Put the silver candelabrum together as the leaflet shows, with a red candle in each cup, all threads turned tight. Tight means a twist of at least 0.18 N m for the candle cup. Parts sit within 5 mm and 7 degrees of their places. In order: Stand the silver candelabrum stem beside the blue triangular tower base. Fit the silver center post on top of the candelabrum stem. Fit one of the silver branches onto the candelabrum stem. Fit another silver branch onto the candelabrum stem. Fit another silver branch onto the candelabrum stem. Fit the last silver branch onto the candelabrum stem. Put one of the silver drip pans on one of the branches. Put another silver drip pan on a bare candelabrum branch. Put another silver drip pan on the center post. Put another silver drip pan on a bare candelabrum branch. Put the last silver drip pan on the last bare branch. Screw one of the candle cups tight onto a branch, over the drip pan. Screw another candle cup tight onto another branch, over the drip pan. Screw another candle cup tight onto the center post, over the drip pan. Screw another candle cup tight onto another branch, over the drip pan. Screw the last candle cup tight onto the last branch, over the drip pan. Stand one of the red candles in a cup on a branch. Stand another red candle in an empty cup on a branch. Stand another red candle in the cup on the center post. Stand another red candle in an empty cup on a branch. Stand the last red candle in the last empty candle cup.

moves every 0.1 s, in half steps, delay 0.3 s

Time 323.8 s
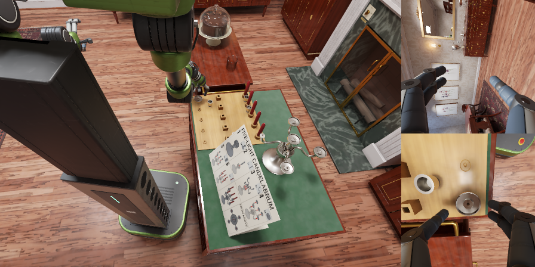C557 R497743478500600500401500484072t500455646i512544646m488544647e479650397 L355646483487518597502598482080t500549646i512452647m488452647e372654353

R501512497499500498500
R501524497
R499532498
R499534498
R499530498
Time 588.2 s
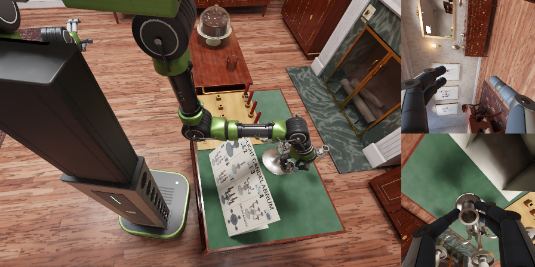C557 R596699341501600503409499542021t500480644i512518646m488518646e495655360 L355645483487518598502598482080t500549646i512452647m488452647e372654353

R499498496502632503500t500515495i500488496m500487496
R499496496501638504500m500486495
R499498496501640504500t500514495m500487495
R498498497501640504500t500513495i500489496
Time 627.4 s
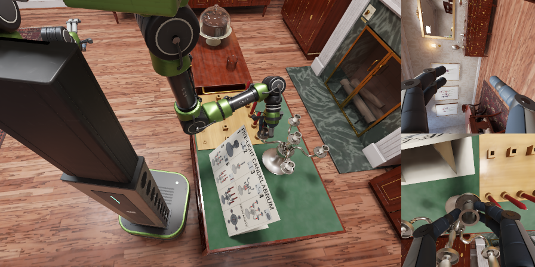C557 R575699383504600500479501598024t500479644i512519646m488520646e491655368 L355646483487518597502598482080t500549646i512452647m488452647e372654353

R497498499494362499500
R500498500496370498500t500498501i500501500
R502498499497412495500t500508498i500493498m500493498
R502498499499468496500t500519493i500486495m500485495
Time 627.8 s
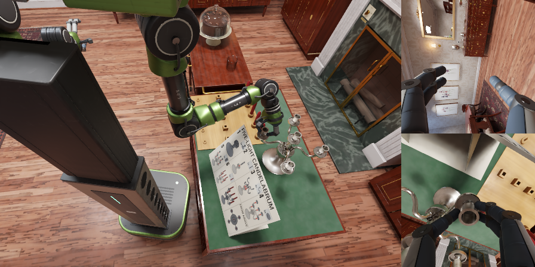C557 R575699383502600500420502560025t500478644i512519646m488520646e481656363 L355646483487518597502598482080t500549646i512452647m488452647e372654353

R499498498501534497500t500525488i500480492m500480492
R498498497504586499500t500521490i500483493m500482493
R498498497504620499500t500520492i500484495m500483494
R499496496503634498500t500518493i500486495m500484494
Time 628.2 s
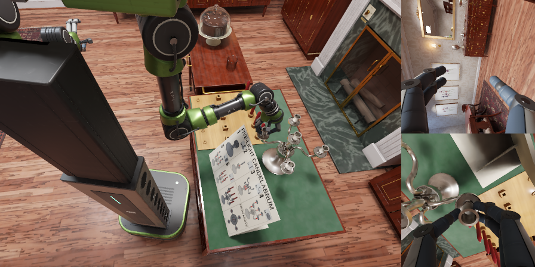C557 R576699383503600499406503534020t500481644i512517645m488518646e477656362 L355645483487518598502598482080t500549646i512452647m488452647e372654353

R498496497503640498500t500517494m500485495
R498496497503632498500t500512496i500490497m500489497
R499498496502590499500t500504499i500496499m500496499
R501498497498534501500t500499500i500501500m500501500
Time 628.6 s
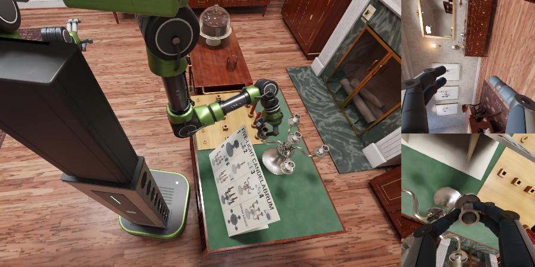C557 R575699383503600500451501587020t500481644i512517646m488518646e486656366 L355645483487518598502598482080t500549646i512452647m488452647e372654353

R501498497497466502500i500501500
R499498498497412502500
R499500498496380501500
R499498498496366501500
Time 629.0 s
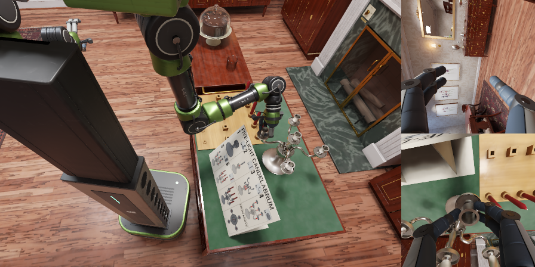C557 R575699383504600499479501598024t500479644i512519646m488519646e491655368 L355646483487518597502598482080t500549646i512452647m488452647e372654353

R499498498494362499500t500501499
R500498500496368498500t500502500i500498500m500498500
R500498500498412497500t500511497i500490497m500490497
R500496500499466496500t500521492i500483494m500483494
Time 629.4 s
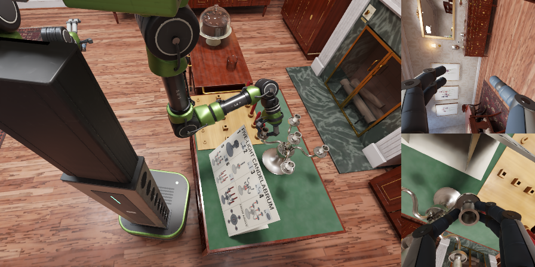C557 R576699383502600499421502561024t500478644i512520646m488519646e481656363 L355646483487518597502598482080t500549646i512452647m488452647e372654353

R499498498501534497500t500521491i500483493m500483493
R498498497503586498500t500517493i500486495m500486495
R498498497504620499500t500515494i500488496m500487495
R499496496503634498500t500514495i500489497m500488496
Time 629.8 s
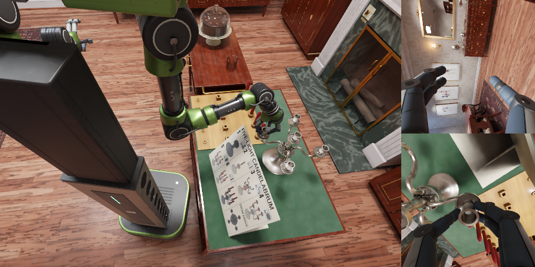C557 R576699383503600499406503534020t500481644i512517646m488517646e477656362 L355645483487518598502598482080t500549646i512452647m488452647e372654353

R499496496503638498500
R498496497503632498500i500489496
R498496497502596499500t500513495i500490496m500489496
R499498496500554500500t500512496i500491497m500490497
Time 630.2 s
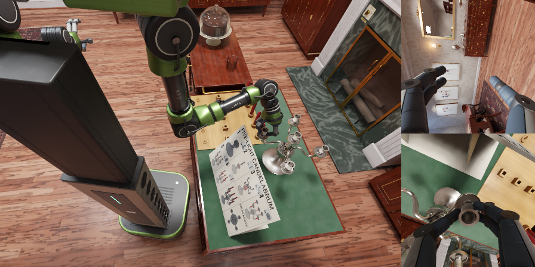C557 R575699383503600500451502587020t500481644i512517646m488518646e486656366 L355645483487518598502598482080t500549646i512452647m488452647e372654353

Rt500511497
Ri500491497
R499498498t500510497m500490497
R499498498i500492498m500491497
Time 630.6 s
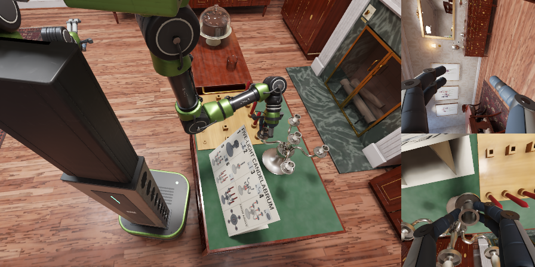C557 R575699383504600499491501600020t500480644i512517646m488518646e493655368 L355646483487518597502598482080t500549646i512452647m488452647e372654353

R499498498500496500500t500505499i500496499m500495499
R499498498500488500500t500501500i500499500m500499500
R499498498500462500500t500499500i500501500m500501500
R500500500498424501500t500498500i500502500m500502500
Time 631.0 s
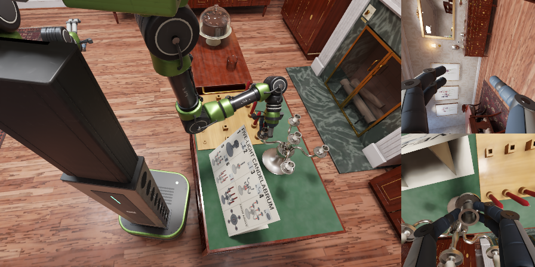C557 R575699383504600499491501600021t500480645i512518646m488518646e493655368 L355646483487518597502598482080t500549646i512452647m488452647e372654353

R500500500496390501500
R500498500496372501500
R497498499494364499500t500500499
R497498499496362498500
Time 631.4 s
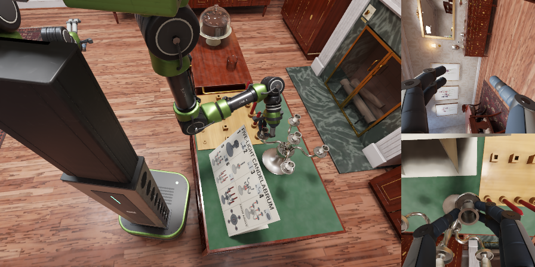C557 R576699383503600500457501590026t500478645i512520647m488520647e488656366 L355646483487518597502598482080t500549646i512452647m488452647e372654353

R500496500496388498500t500502499i500497499m500497499
R502496499498438497500t500512497i500490497m500490497
R502498499501502497500t500521492i500483494m500483494
R499500498503564498500t500524489i500481492m500481492
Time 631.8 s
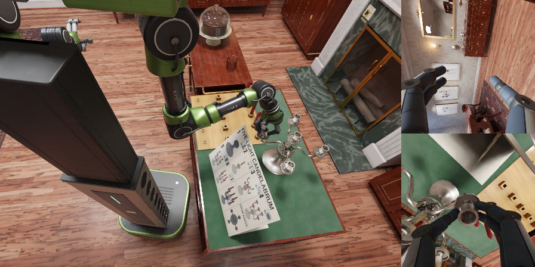C557 R575699383502600499407502537026t500477644i512520646m488520646e477656362 L355645483487518598502598482080t500549646i512452647m488452647e372654353

R499498498505606497500t500521491i500483493m500483493
R499498496505630497500t500518493i500485495m500485495
R499498496503638498500t500517494i500486495m500486495
R499498496503640498500t500516494i500487495m500487495
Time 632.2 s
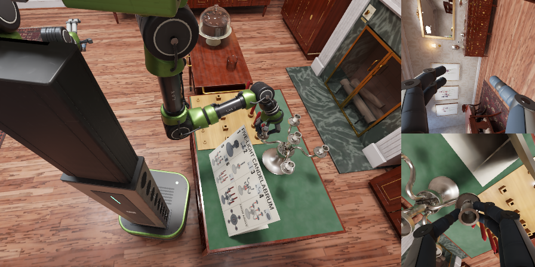C557 R575699383503600500416503554019t500481644i512517645m488517646e479656363 L355645483487518598502598482080t500549646i512452647m488452647e372654353

R498496497502612499500t500508498i500493498m500493498
R499496496500564500500t500500499i500499500m500499500
R501498497498500501500t500499500i500501500m500501500
R499498498497438502500
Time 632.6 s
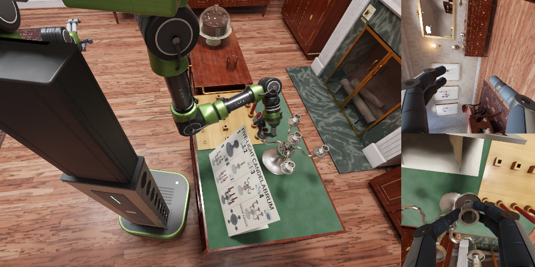C557 R575699383504600500475501597020t500480644i512517646m488517646e490655367 L355646483487518598502598482080t500549646i512452647m488452647e372654353

R499500498496394501500
R499498498496372501500
R500498500496364501500
R498498501494362499500t500501499
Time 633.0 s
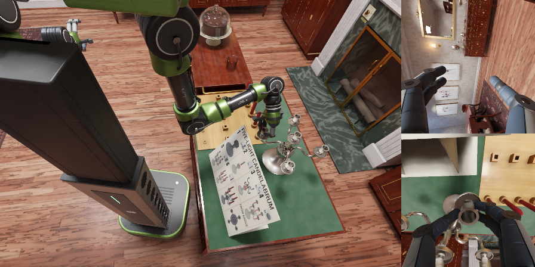C557 R576699383503600499458502591024t500478644i512520646m488518646e488656366 L355646483487518597502598482080t500549646i512452647m488452647e372654353

R500498500496388498500t500507498i500494498m500494498
R499498498498438497500t500517494i500486495m500486495
R501498497501502497500t500524489i500481492m500480492
R499498498503564498500t500522490i500482493
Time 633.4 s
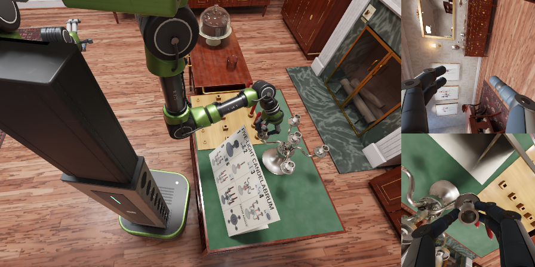C557 R575699383502600499407502537023t500479644i512519646m488518646e478656362 L355645483487518598502598482080t500549646i512452647m488452647e372654353

R499498498506606498500t500521491i500483494m500482493
R498498497505628497500t500520492i500484495m500483494
R498498497503636498500t500519493i500485495m500484494
R498498497503640498500t500518493
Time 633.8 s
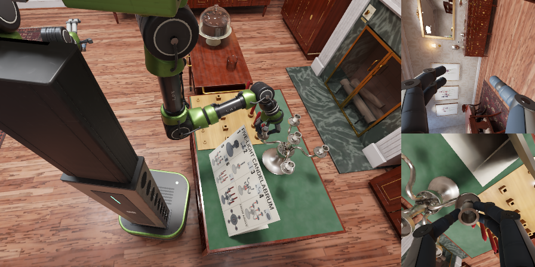C557 R576699383503600500416502555019t500481643i512517645m488517645e479656363 L355645483487518598502598482080t500549646i512452647m488452647e372654353

R499496496502612499500t500509497i500493498m500492498
R499496496500564500500t500500499i500499500m500499500
R499498498498498501500t500499500i500501500m500501500
R499498498497436502500
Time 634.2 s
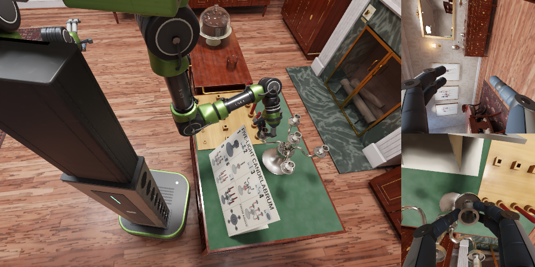C557 R575699383504600500476501597020t500480644i512517646m488517646e490655367 L355645483487518598502598482080t500549646i512452647m488452647e372654353

R499498498496394501500
R499498498496372501500
R500498500496364501500
R498498501494360499500t500502499
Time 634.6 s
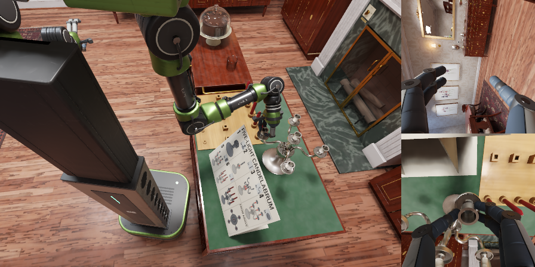C557 R576699383503600500458502591024t500478644i512520646m488518646e488656366 L355646483487518597502598482080t500549646i512452647m488452647e372654353

R500498500496388498500t500506498i500494498m500494498
R500498500498438497500t500516494i500486495m500486495
R501498497501502497500t500524490i500480492m500480492
R499498498503562498500m500482493
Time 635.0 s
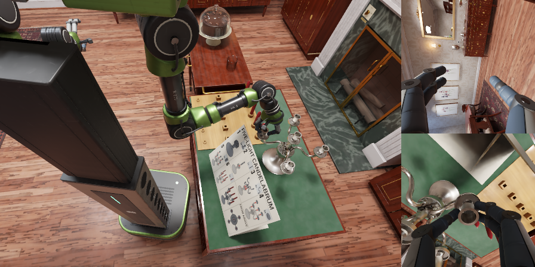C557 R575699383502600499407502537023t500478644i512519646m488518646e478656362 L355645483487518598502598482080t500549646i512452647m488452647e372654353

R498498497505606497500m500482493
R499498496505628497500t500521491i500483493m500483493
R499498496503636498500t500520492i500483494
R498496497503640498500i500484494m500484494
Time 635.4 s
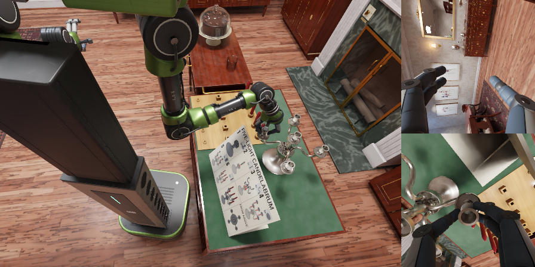C557 R575699383503600500416502554020t500480643i512517645m488516645e479656363 L355645483487518598502598482080t500549646i512452647m488452647e372654353

R498496497502612499500t500510496i500492497m500492497
R499496496500564500500t500501500i500499500m500499500
R501498497498498501500t500499500i500501500m500501500
R499498498497436502500
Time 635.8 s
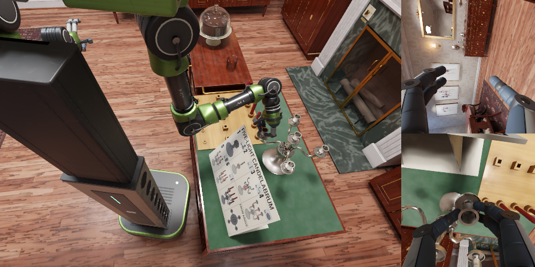C557 R575699383504600500476501597020t500480643i512518646m488516646e490655367 L355646483487518598502598482080t500549646i512452647m488452647e372654353

R500498500496394501500
R497498499496372501500m500499500
R497498499496364501500t500502500i500498500
R498498501494360499500
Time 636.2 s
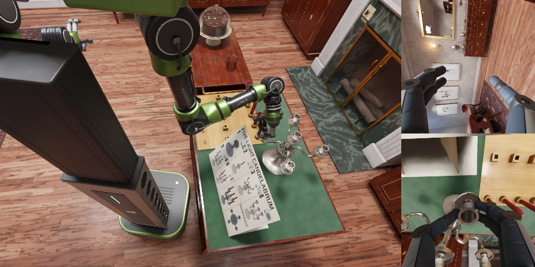C557 R576699383503600500458502591024t500478644i512520646m488518646e488656366 L355646483487518597502598482080t500549646i512452647m488452647e372654353

R500498500496388498500i500497499m500498499
R502496499498436497500t500512496i500490496m500490496
R501498497501502497500t500522491i500483493m500483493
R501498497503562498500t500523490i500481493m500482493
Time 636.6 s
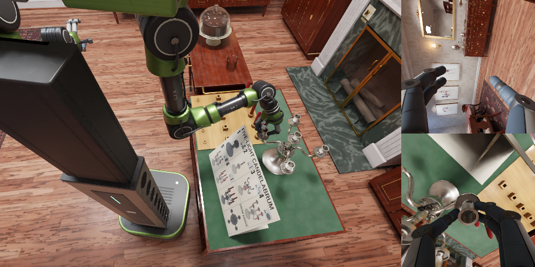C557 R575699383502600499407502538024t500478644i512519646m488518646e478656362 L355645483487518598502598482080t500549646i512452647m488452647e372654353

R499498498505606497500t500523490i500481493m500482493
R498498497505628497500t500522490
R498498497503636498500t500521491i500482493m500484494
R498496497503640498500t500520492i500483494
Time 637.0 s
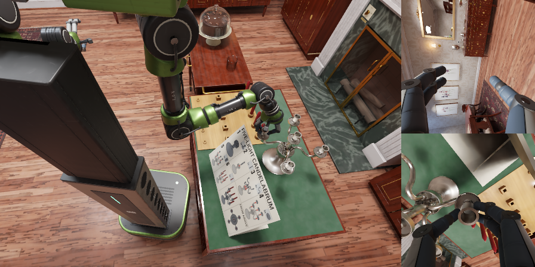C557 R576699383503600500416502554020t500480643i512518645m488515645e479656363 L355645483487518598502598482080t500549646i512452647m488452647e372654353

R498496497502612499500t500511496i500491497m500492497
R498496497500564500500t500501500i500499500m500499500
R499496498498498501500t500499500i500501500m500501500
R499498498497436502500
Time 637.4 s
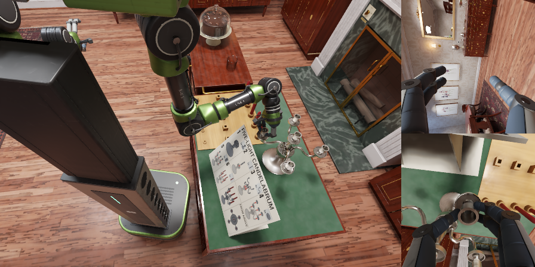C557 R576699383504600500476501597020t500480644i512518645m488515645e490655367 L355645483487518598502598482080t500549646i512452647m488452647e372654353

R499498498496394501500
R499498498496372501500
R497498499496364501500t500502500i500498500m500499500
R498498501494360499500t500502499
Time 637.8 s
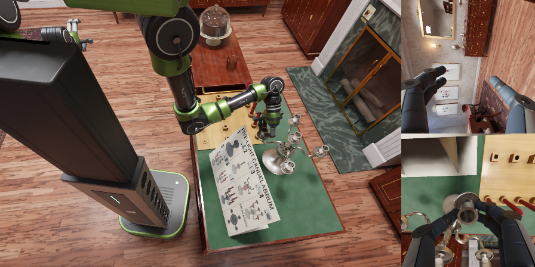C557 R576699383503600500458502591024t500478644i512520646m488517645e488656366 L355646483487518597502598482080t500549646i512452647m488452647e372654353

R500498500495386496500t500506499i500494499m500495499
R502496499499436496500t500516495i500488496m500488496
R501496497501502497500t500520492i500485494m500484494
R501498497503564498500t500514495i500489496m500488496
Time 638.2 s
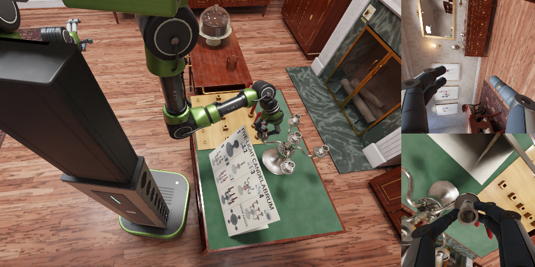C557 R575699383502600499407502538023t500478644i512519646m488516646e478656362 L355645483487518598502598482080t500549646i512452647m488452647e372654353

R499498498503606498500
R501498497503628498500t500512496i500490497m500489496
R499498496503636498500t500513496
R498496497503640498500t500514495i500488496m500487496
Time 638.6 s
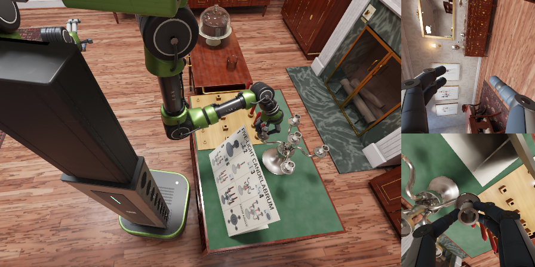C557 R575699383503600500416502555020t500480644i512517645m488516646e479656363 L355645483487518598502598482080t500549646i512452647m488452647e372654353

R498496497502616499500t500516494i500487496m500486495
R498496497500574500500
Rt500511497i500492498m500491497
Rt500509497i500493498m500492497
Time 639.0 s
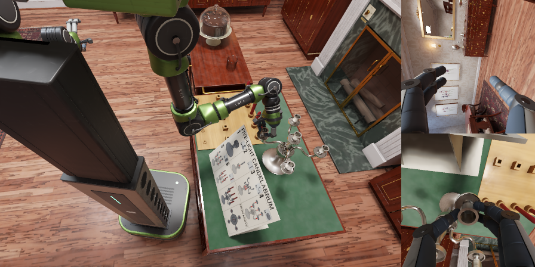C557 R575699383504600500476501597020t500480644i512517646m488515646e490655367 L355646483487518598502598482080t500549646i512452647m488452647e372654353

R498498497i500494498
Rt500508498m500493498
Rt500506498i500496498m500495498
R499498498500494500500t500502500i500498500m500498500
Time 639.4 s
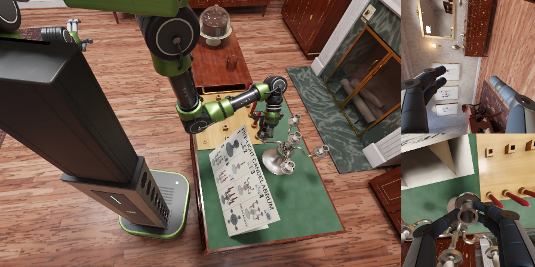C557 R575699383504600499491501600021t500479644i512517646m488516646e493655368 L355646483487518597502598482080t500549646i512452647m488452647e372654353

R499498498500480500500t500499500i500501500m500501500
R499498498498444501500t500498500i500501500m500501500
R499500498497406499500
R498500501496378501500
R497498499494366499500
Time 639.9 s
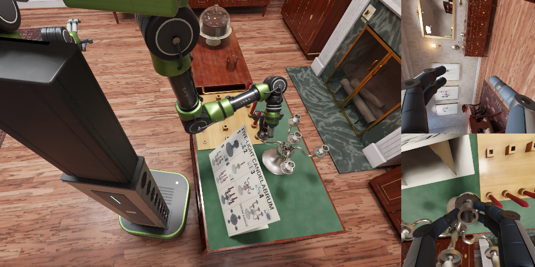C557 R576699383503600499485501599024t500478645i512519646m488517646e491655368 L355645483487518597502598482080t500549646i512452647m488452647e372654353

R497496499494362499500t500501500
R499496498496370498500t500498501i500501501m500501501
R502496499498412497500t500508498i500493498m500493498
R502498499499466496500t500519493i500485495m500486495
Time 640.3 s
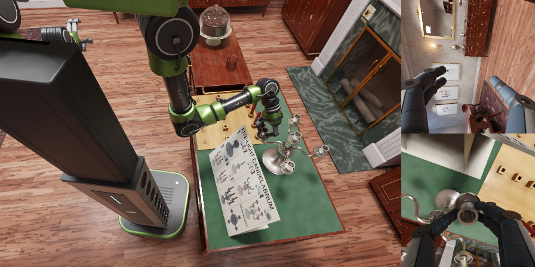C557 R575699383502600499427502568025t500477645i512520646m488517646e481656363 L355646483487518597502598482080t500549646i512452647m488452647e372654353

R502498499502534496500t500525489i500481492m500481492
R501498497503588498500t500520492i500483494m500484494
R501498497504620499500t500517493i500485494m500485494
R499498496504634499500t500515494i500486495m500487495
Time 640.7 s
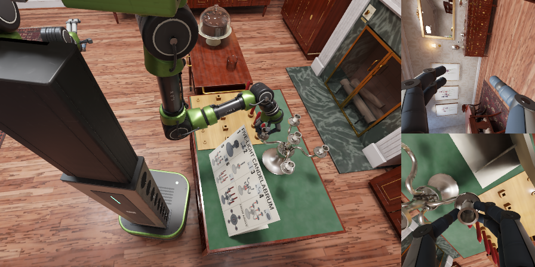C557 R575699383503600499405503530020t500480644i512518646m488515646e477656362 L355645483487518598502598482080t500549646i512452647m488452647e372654353

R498498497503638498500t500514495i500488496m500488496
R498496497503632498500t500511497i500491497m500491497
R498496497502590499500t500504499i500497499m500497499
R498496497500534500500t500499500i500501500m500501500
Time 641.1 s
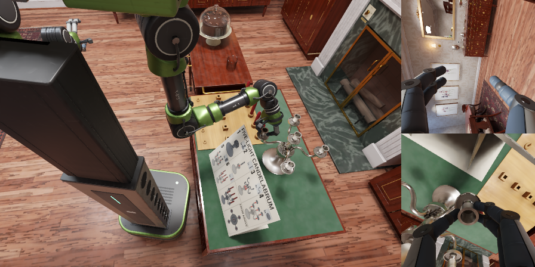C557 R576699383503600500442501582020t500480644i512518646m488515646e486656366 L355645483487518598502598482080t500549646i512452647m488452647e372654353

R499498498497466502500i500501500m500501500
R499498498496412501500i500501500
R499498498496380501500
R497498499496366501500
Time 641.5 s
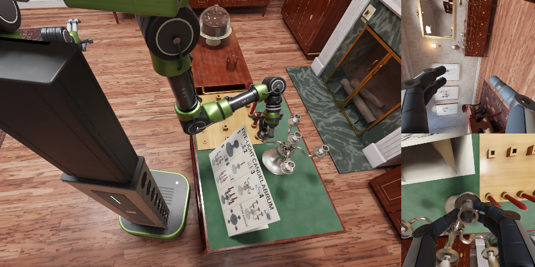C557 R576699383504600500483501599023t500478645i512519646m488517646e491655368 L355645483487518597502598482080t500549646i512452647m488452647e372654353

R497498499494362499500
R500498500494368499500t500498501i500501501m500501501
R502496499498412497500t500508498i500494498m500494498
R502496499499466496500t500518494i500486496m500486495
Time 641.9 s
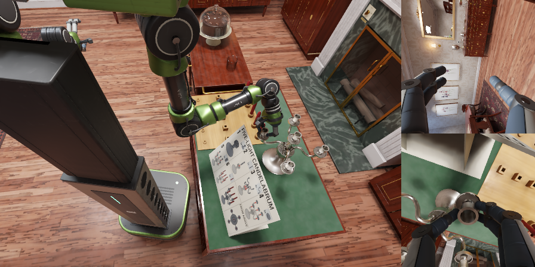C557 R575699383502600500427502568024t500477644i512520646m488517646e481656363 L355646483487518597502598482080t500549646i512452647m488452647e372654353

R501498497502534496500t500524490i500481493m500481492
R498498497503586498500t500519492i500483494m500484494
R498498497504620499500t500517494i500485495m500486495
R498498497503634498500t500514495i500488496m500489496
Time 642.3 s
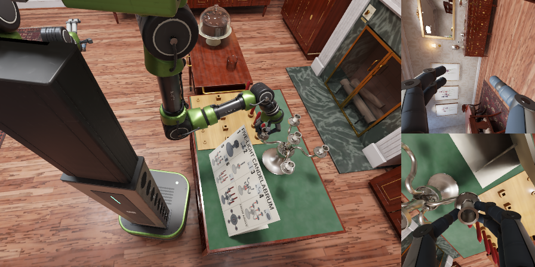C557 R576699383503600499405503531020t500480644i512519646m488515646e477656362 L355645483487518598502598482080t500549646i512452647m488452647e372654353

R498496497503638498500t500513496i500489497m500491497
R498496497503632498500t500509497i500492498m500493498
R498496497502590499500t500503499i500497499m500498499
R498496497500534500500t500500499i500501500m500501500
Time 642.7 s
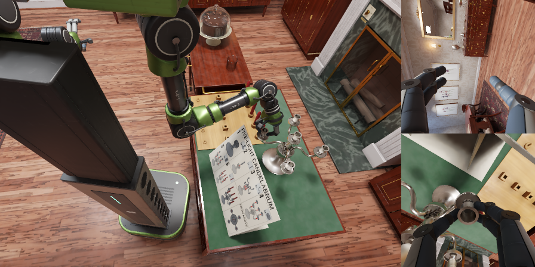C557 R576699383503600500443502582020t500480644i512518646m488514646e486656366 L355645483487518598502598482080t500549646i512452647m488452647e372654353

R497498499497464502500t500499500i500502500m500502500
R497498499497412502500
R497498499496380501500
R497498499496366501500
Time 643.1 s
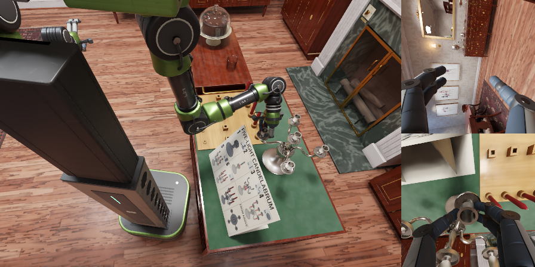C557 R576699383504600500484501599023t500478645i512519646m488516646e491655368 L355645483487518598502598482080t500549646i512452647m488452647e372654353

R500498500494362499500
R500496500496368498500t500499500i500501500
R502496499497412495500t500507498i500494498m500494498
R502496499499466496500t500516494i500488496m500488495
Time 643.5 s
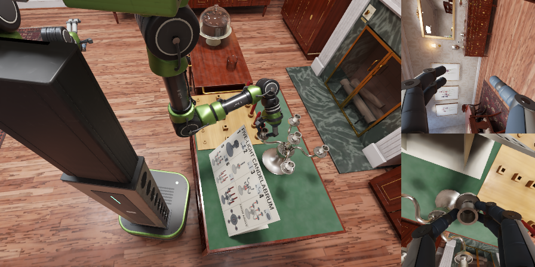C557 R575699383502600500427502568025t500477645i512520646m488517646e481656363 L355646483487518597502598482080t500549646i512452647m488452647e372654353

R501498497502534496500t500523491i500482494m500482493
R501498497503586498500t500516494i500486496m500487496
R499498496504620499500m500488496
R499498496503634498500t500514495i500488496m500490496
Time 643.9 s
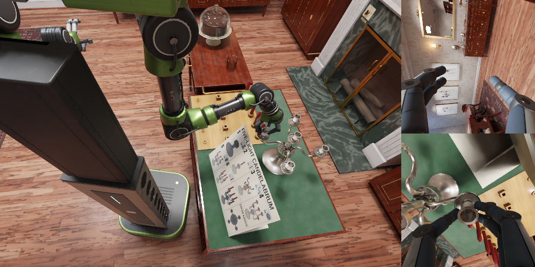C557 R576699383503600499405503531020t500480644i512519646m488514645e477656362 L355646483487518598502598482080t500549646i512452647m488452647e372654353

R498498497503638498500t500513495i500489496m500491496
R498496497503632498500t500509497i500492497m500493497
R498496497502588499500t500503499i500497499m500498499
R498496497500534500500t500499500i500501500m500501500
